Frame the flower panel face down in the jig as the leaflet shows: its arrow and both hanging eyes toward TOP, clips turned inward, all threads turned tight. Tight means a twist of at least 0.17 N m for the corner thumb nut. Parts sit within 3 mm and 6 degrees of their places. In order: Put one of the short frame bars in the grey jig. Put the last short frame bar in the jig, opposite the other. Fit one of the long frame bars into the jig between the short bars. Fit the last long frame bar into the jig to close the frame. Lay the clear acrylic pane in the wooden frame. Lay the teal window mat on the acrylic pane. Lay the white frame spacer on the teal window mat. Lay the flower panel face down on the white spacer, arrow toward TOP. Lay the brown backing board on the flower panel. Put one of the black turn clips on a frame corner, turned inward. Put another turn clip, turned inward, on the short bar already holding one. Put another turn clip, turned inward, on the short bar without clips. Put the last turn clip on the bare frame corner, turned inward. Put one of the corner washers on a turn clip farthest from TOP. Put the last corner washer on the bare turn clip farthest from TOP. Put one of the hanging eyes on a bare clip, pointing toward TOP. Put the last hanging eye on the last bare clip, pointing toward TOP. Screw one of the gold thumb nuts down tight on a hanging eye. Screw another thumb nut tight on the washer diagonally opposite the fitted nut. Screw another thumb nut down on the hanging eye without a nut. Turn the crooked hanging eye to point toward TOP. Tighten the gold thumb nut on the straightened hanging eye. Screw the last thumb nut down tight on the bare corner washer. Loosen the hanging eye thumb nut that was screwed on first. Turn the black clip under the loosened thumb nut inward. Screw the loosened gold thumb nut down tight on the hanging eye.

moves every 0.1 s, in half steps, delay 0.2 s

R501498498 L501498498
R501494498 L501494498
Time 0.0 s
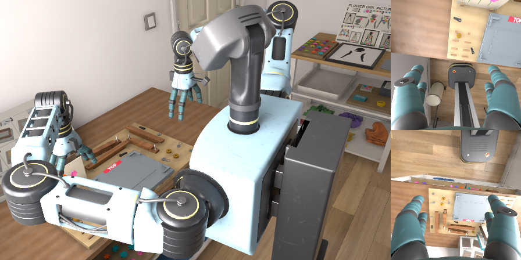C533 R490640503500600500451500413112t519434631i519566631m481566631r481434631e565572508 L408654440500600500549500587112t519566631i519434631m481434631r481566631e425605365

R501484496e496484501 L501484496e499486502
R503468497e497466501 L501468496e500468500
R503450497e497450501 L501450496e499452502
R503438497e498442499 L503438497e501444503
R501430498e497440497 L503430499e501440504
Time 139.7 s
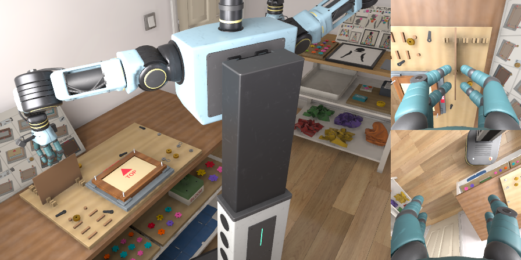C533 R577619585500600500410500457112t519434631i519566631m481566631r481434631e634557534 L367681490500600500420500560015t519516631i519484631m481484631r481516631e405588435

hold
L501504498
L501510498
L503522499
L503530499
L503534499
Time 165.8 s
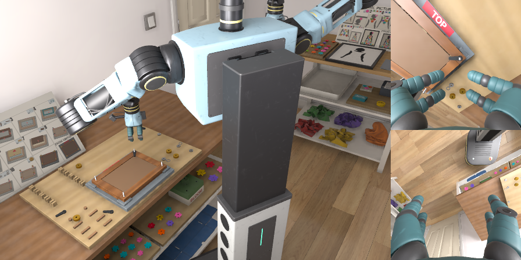C533 R577619585500600500410500457112t519434631i519566631m481566631r481434631e634558534 L436693534500600500485500599033t519525609i519475610m481475610r481525610e411622463

L506496506502504501500e549564485
L497500495500498500500e556568477
L490504486e551556475
L490504484497494501500e535536482
L493504489
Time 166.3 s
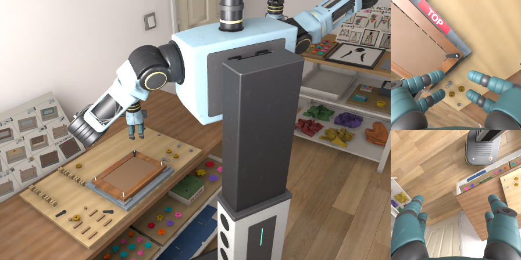C533 R577619585500600500410500457112t519434631i519566631m481566631r481434631e634558534 L437692535501600501487499599033t519525609i519475610m481475610r481525610e418632461

hold
hold
hold
L501498498
hold
hold
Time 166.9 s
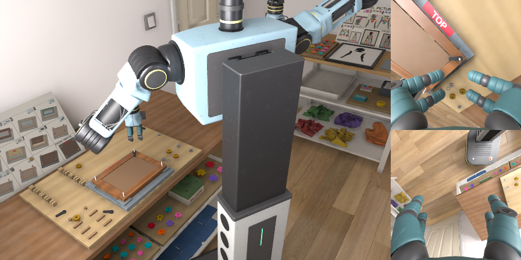C533 R577619585500600500410500457112t519434631i519566631m481566631r481434631e634558534 L436693534500600500485500599033t519525609i519475610m481475610r481525610e423636459

L491500489500492500500
L479504474500480500500
L456508449500458500500
L434510427502438501500
L415514406502420501500e489468408
L405516393500408500500e491460400
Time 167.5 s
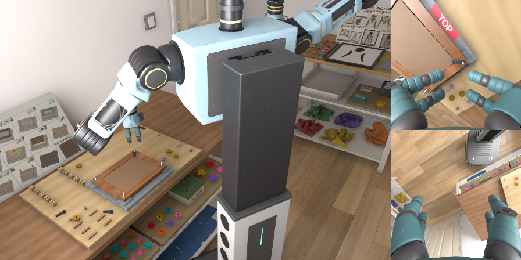C533 R577619586500600500410500457112t519434631i519566631m481566631r481434631e634558534 L432694530500600500474500597033t519525609i519475610m481475610r481525610e422635455

L399518386500402500500e497456402
L397518386497400501500e502454410
L397518386497400501500e510460419
L397518386497400501500e521470429
L397518386499400502500e529484438
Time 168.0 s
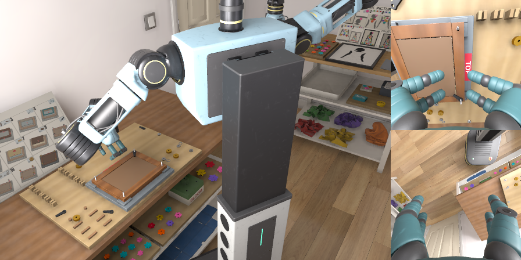C533 R577619585500600500410500457112t519434631i519566631m481566631r481434631e634558534 L410698506501600501415500552033t519525609i519475610m481475610r481525610e421625430

L397518386499400502500e535496451
L397518384497400501500e535506463
L397518386497400501500
L405526393497406501500
L416536405497416501500
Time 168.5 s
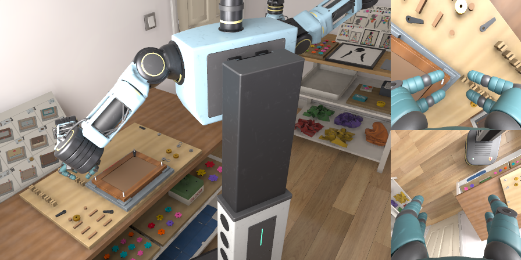C533 R577619585500600500410500457112t519434631i519566631m481566631r481434631e634558534 L389701484500600501401500487033t519525609i519475610m481475610r481525610e426623420

L440550427497438501500
L461558453499458502500
L480554477
L494544492499492502500
L503526499
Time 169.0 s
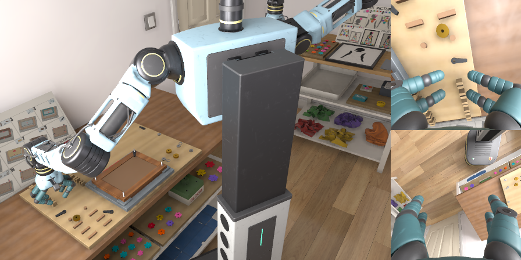C533 R577619585500600500410500457112t519434631i519566631m481566631r481434631e634558534 L372709465500600500424500435033t519525609i519475610m481475610r481525610e429627421

hold
hold
hold
hold
L501500498
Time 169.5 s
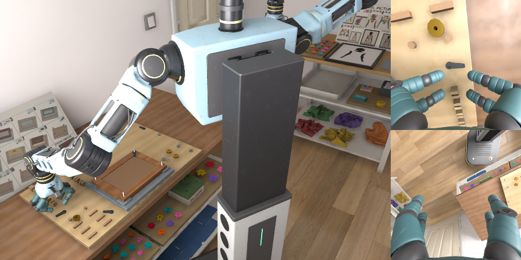C533 R577619585500600500410500457112t519434631i519566631m481566631r481434631e634558534 L372715463500600500427500432033t519525609i519475610m481475610r481525610e429629424

L501502498
L501508498
L502518501
L502530501500502500500
L502536501
L502530501
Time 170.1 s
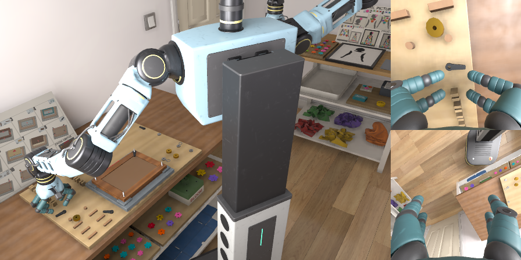C533 R577619585500600500410500457112t519434631i519566631m481566631r481434631e634558534 L372717463500600500426500432033t519525609i519475610m481475610r481525610e429630425

L503520499
hold
hold
Li500499500
Lt500496500i500504500m500504500r500496500
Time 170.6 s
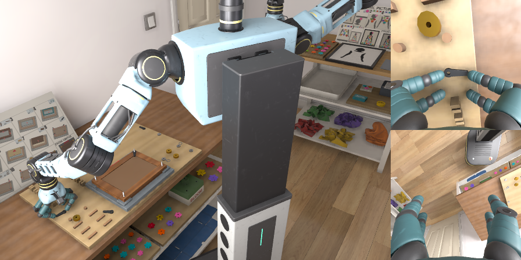C533 R577619585500600500410500457112t519434631i519566631m481566631r481434631e634558534 L372722464500600500426500433033t519525609i519475610m481475610r481525610e429632428

hold
Lt500498500m500504500r500496500
Lt500499499i500502499m500501499r500499499
Lt500498498i500504497m500503498r500497498
Lt500497498i500504497r500497497
Lt500497499i500505498m500504498r500496498
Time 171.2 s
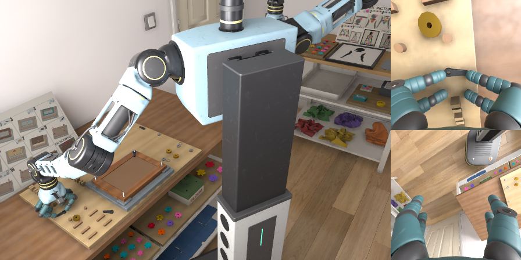C533 R577619585500600500410500457112t519434631i519566631m481566631r481434631e634558534 L372722464500600500426500433028t519522609i519477610m481479609r481521609e429632427

hold
Lt500497499
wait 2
L500492500
L500480500500502500500
L500454500500506500500
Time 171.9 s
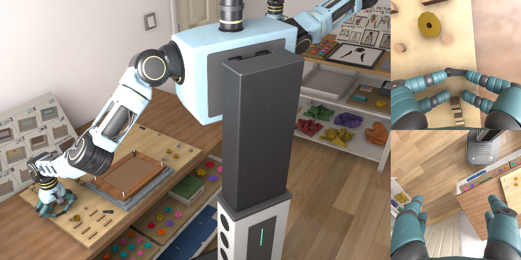C533 R577619585500600500410500457112t519434631i519566631m481566631r481434631e634558534 L372722464500600500426500433026t519521609i519479609m481483607r481517607e429632427

L506432502500510500500
L522422511500516500500
L542426525500520500500
L574446544500522500500
L600466561501522498500
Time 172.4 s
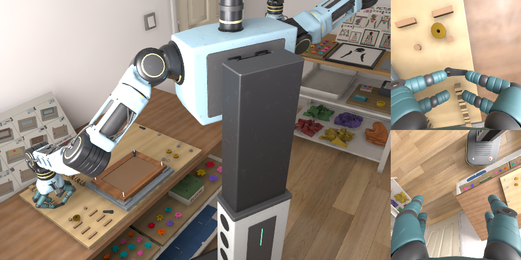C533 R577619585500600500410500457112t519434631i519566631m481566631r481434631e634558534 L375709466499600499420499439026t519521609i519479609m481483607r481517607e430626420

L623486575501522498500e525510487
L631496581501522498500
L636500585501522498500
L638500586501522498500
L638500586501524496500e510532527
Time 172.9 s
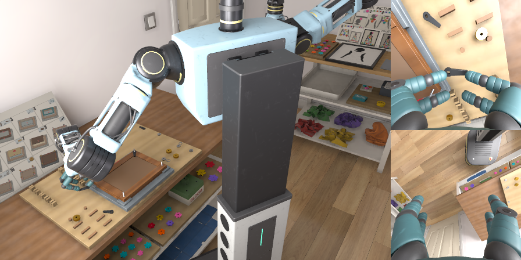C533 R577619585500600500410500457112t519434631i519566631m481566631r481434631e634558534 L396705479499600499412498452026t519521609i519479609m481483607r481517607e434626417

L636498585503524497500e513542538
L636498585503524499500t500497499i500505497m500501500r500499500e516548547
L636498585503522499500e519554557
L636498585501522498500e526556568
L634500585501522498500e532558574
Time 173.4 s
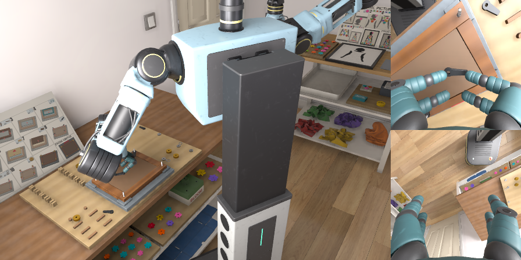C533 R577619585500600500410500457112t519434631i519566631m481566631r481434631e634558534 L426705498499600499405499468026t519521609i519479609m481483607r481517607e436634423

L624502577501522498500e536554575
L610504568503518499500e538546570
L582504551503514499500
L553504532503510499500
L525504515
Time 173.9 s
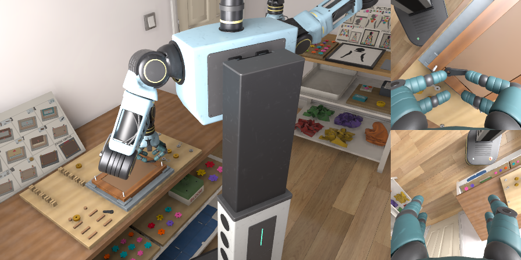C533 R577619586500600500410500457112t519434631i519566631m481566631r481434631e634558534 L453705516499600499401499483026t519521609i519479609m481484607r481516607e443646439

L509502503501502498500
hold
hold
hold
L499502496
L500504494501498498500
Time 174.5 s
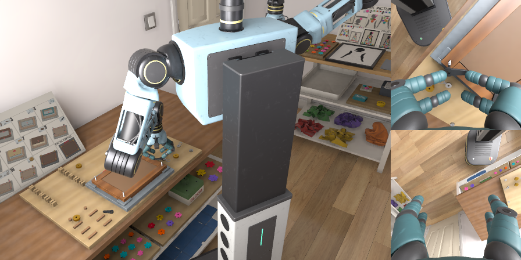C533 R577619585500600500410500457112t519434631i519566631m481566631r481434631e634558534 L458706519499600500401499486026t519521609i519479609m481484607r481516607e445648444

L501506490
L501506490500496500500
L501508490
L500512494
L499514496
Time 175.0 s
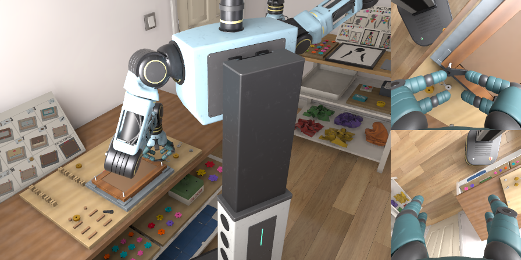C533 R577619585500600500410500457112t519434631i519566631m481566631r481434631e634558534 L458707518500600500401500484026t519521609i519479609m481484607r481516607e445648442

L499514497
L499512497
L499512497
L501512498
L501514498
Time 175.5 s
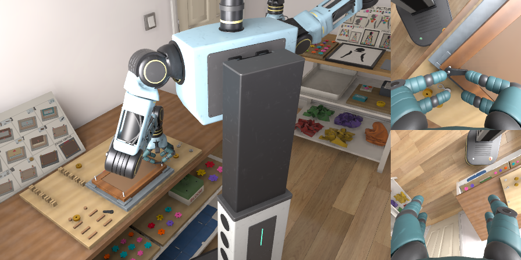C533 R577619585500600500410500457112t519434631i519566631m481566631r481434631e634558534 L458710517500600500401500484026t519521609i519479609m481484607r481516607e446648442

L501514498
L499512497
L499508497
hold
hold
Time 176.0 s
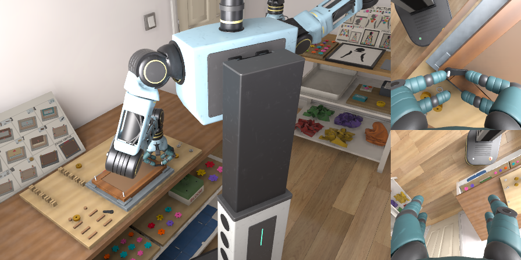C533 R577619585500600500410500457112t519434631i519566631m481566631r481434631e634558534 L458713517500600500401499484026t519521609i519479609m481484607r481516607e446648442

L499500497
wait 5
L501498498t500498499i500503499
Lt500499500i500501500
Lt500502500i500498500m500498500r500502500
Lt500504500i500496500m500496500r500504500
Lt500504501i500496501m500494501r500506501
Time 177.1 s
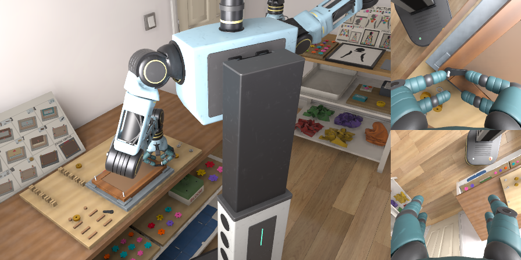C533 R577619585500600500410500457112t519434631i519566631m481566631r481434631e634558534 L458713517499600500401499484026t519521609i519479609m481484607r481516607e446648442

Lm500494502r500506502
Lm500495502r500505502
L499498497
L499492497m500498501r500502501
L499480497
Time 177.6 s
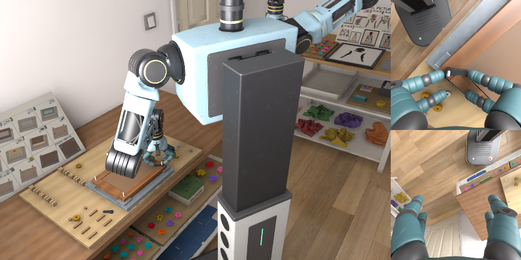C533 R577619585500600500410500457112t519434631i519566631m481566631r481434631e634558534 L458713517500600500401500484034t519525610i519475610m481476609r481524609e446648442

L501460498m500499501r500501501
L499440497
L499424497
L499418497
L501430496
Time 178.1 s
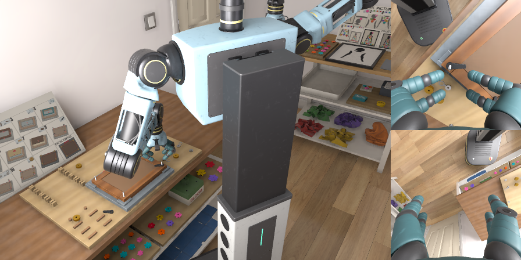C533 R577619585500600500410500457112t519434631i519566631m481566631r481434631e634558534 L458705517499600500401500484034t519525610i519475610m481475610r481525610e445648442

L501450498
L499472497
hold
L499496497
hold
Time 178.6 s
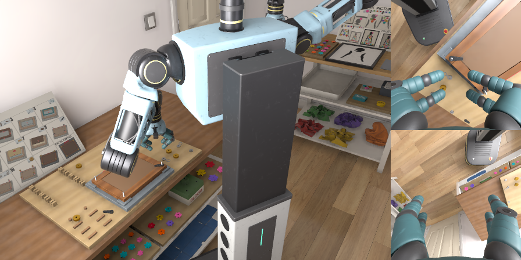C533 R577619585500600500410500457112t519434631i519566631m481566631r481434631e634558534 L458693517500600500401500484034t519525610i519475610m481475610r481525610e443647443

hold
B501499496
B503495483
B506490465
B509485448
B511482438
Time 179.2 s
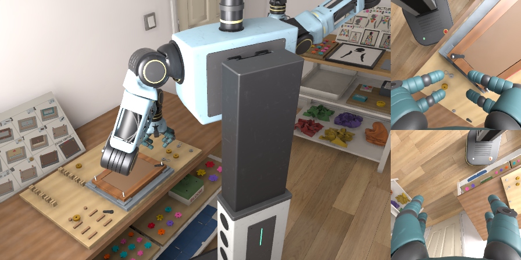C533 R581619585500600500408500460112t519434631i519566631m481566631r481434631e635558533 L460693520500600500401500487034t519525610i519475610m481475610r481525610e443647445

B512480434
B512481438
B510484447
B507489461
B503495479
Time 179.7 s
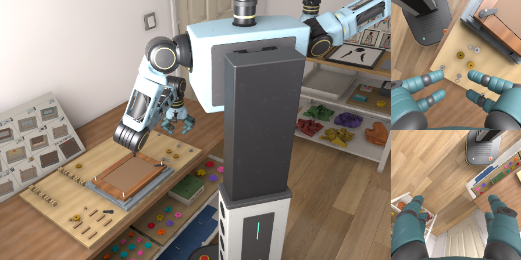C533 R612619581500600500402499481112t519434631i519566631m481566631r481434631e653558518 L480693544499600500400499509034t519525610i519475610m481475610r481525610e446647473

hold
hold
hold
hold
hold
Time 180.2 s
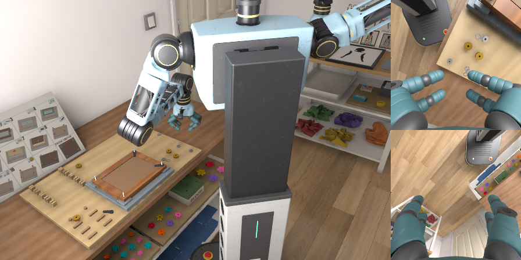C533 R618619577500600500401500486112t519434631i519566631m481566631r481434631e658558512 L484693548500600500401500514034t519525610i519475610m481475610r481525610e448647481

hold
hold
hold
hold
hold
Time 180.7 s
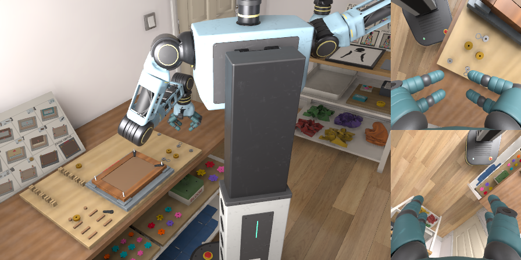C533 R619619578500600500401500486112t519434631i519566631m481566631r481434631e658558512 L485693548499600500401500514034t519525610i519475610m481475610r481525610e448647482

hold
L491498508500502500500
L479498518500506500500
L458498539500512500500
L439498558500516500500
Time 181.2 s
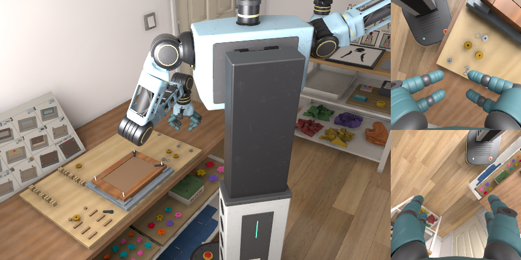C533 R619619578500600500401500486112t519434631i519566631m481566631r481434631e658558512 L484693549499600500401499515034t519525610i519475610m481475610r481525610e448647482

L420496577500520500500
L409494590501524498500
L402492598503526499500
L401492600503528499500
L400492597502528501500e484476575
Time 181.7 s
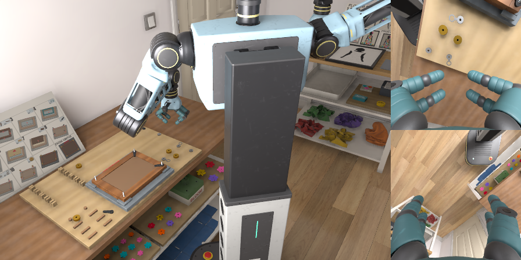C533 R619619578500600500401500486112t519434631i519566631m481566631r481434631e658558512 L469693564500600499404500529034t519525610i519475610m481475610r481525610e443645491

L400492597502528501500
L400492597502526501500
L402494598502526501500
L411494591504524501500
L421494579504522501500
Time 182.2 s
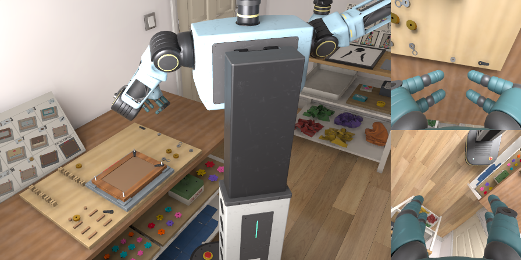C533 R619619578500600500401500486112t519434631i519566631m481566631r481434631e658558512 L447691586501600499412501548034t519525610i519475610m481475610r481525610e439639508

L441494558503516503500
L458496539503512503500
L479498518
hold
L498498499
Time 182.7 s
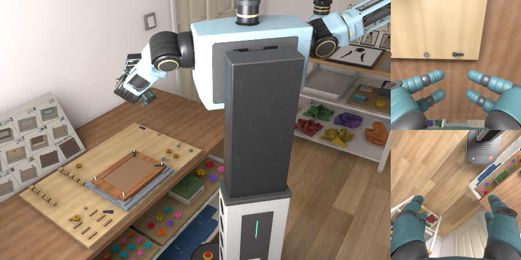C533 R619619578500600500401500486112t519434631i519566631m481566631r481434631e658558512 L433691600501600499420501560034t519525610i519475610m481475610r481525610e439631524

hold
L501500498500500500500
hold
hold
hold
R499508496e501508503 L499506497e503508503
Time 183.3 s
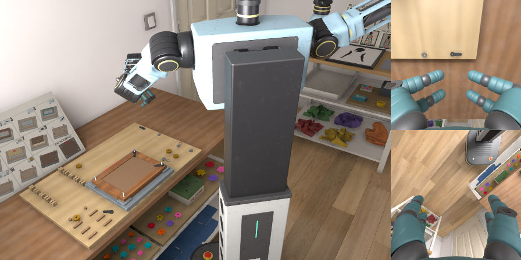C533 R619619578500600500401500486112t519434631i519566631m481566631r481434631e658558512 L433690601500600500420500560034t519525610i519475610m481475610r481525610e440630525

R499522496e501524503 L499522497e503522503
R499540497e501540504 L499540497e503538503
R501556498e501550504 L501556498e503548503
R501558498e501552504 L500558500e503552503
R501556496e499552502 L501556498e503552503
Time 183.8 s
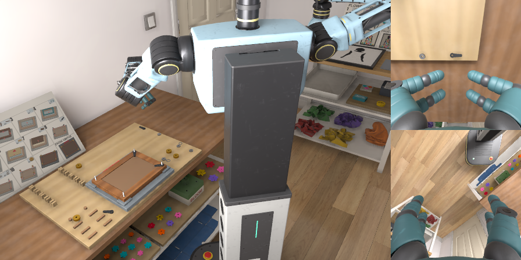C533 R619624577500600500401500486112t519434631i519566631m481566631r481434631e658561512 L432695601500600500420500560034t519525610i519475610m481475610r481525610e440633525

R499550496e499552502 L499550497e501550503
R499548496e499552502 L499548496e501550503
R499548497e501552504 L499548497e501550503
R501548498e499552504 L501548498e501550503
R501546498e499550502 L501546498e499550502
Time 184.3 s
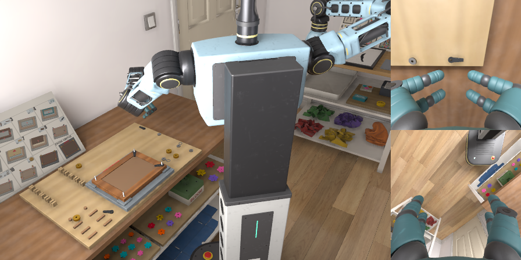C533 R619636577500600500401500486112t519434631i519566631m481566631r481434631e658572512 L432707601500600500420500560034t519525610i519475610m481475610r481525610e440645525

R501536498e500548500 L501536498e497546501
Le497530501
hold
hold
hold
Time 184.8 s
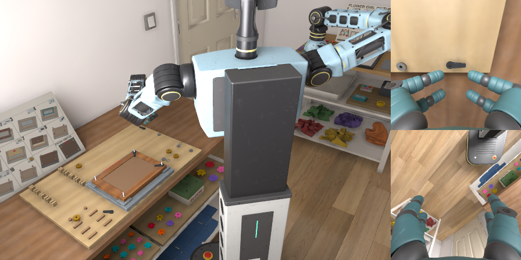C533 R619644578500600500401500486112t519434631i519566631m481566631r481434631e658582512 L433715601500600500420500560034t519525610i519475610m481475610r481525610e440655525

hold
L499510497
L499522497
L499532496
L499536496
L499530496
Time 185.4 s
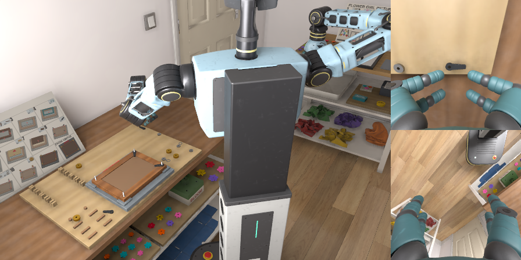C533 R619644578500600500401500486112t519434631i519566631m481566631r481434631e658583512 L432717601500600500420500560034t519525610i519475610m481475610r481525610e440655525

L501520498
L501508498
hold
hold
Lt500496499i500504499m500504499r500496499
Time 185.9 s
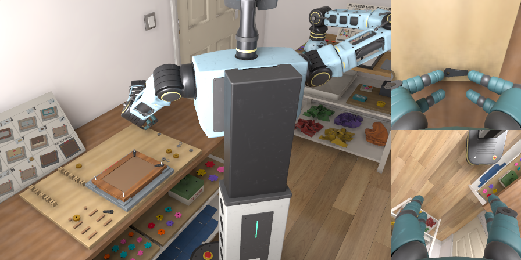C533 R619644578500600500401500486112t519434631i519566631m481566631r481434631e658583512 L432722601500600500420500560034t519525610i519475610m481475610r481525610e441656525

hold
Lt500496499i500504499m500504499r500496499
Lt500499499i500501499m500501499r500499499
Lt500498499i500503498m500503498r500497498
Li500504498m500503498r500497498
Lt500497499m500504498r500496498
Li500503499m500503499r500497499
hold
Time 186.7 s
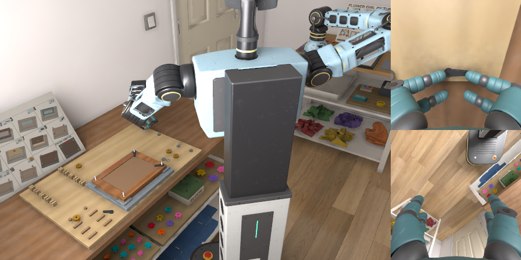C533 R619644578500600500401500486112t519434631i519566631m481566631r481434631e658583512 L433722600500600500420500560027t519521608i519478608m481480608r481520608e441656525

Li500504499
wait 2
R499496497 L499498497
R499484497e499484502 L499486497e501484503
R499466497e499466502 L499468497e501468503
R499448496e499452502 L500448500e501452503
R499436496e499448502 L501436498e499448502
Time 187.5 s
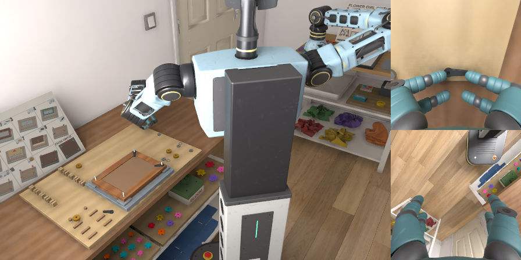C533 R619642578500600500401500486112t519434631i519566631m481566631r481434631e658582512 L432721600500600500420500560026t519521608i519479608m481483607r481517607e441656525

R501440496e499448502 L501438498e499446502
R501444498e499448502 L499442497e499446502
R501448498e499448502 L499446497e501448503
R499448497e499450502 L501448498e501448503
R499448497e501450503 L501450498e501448503
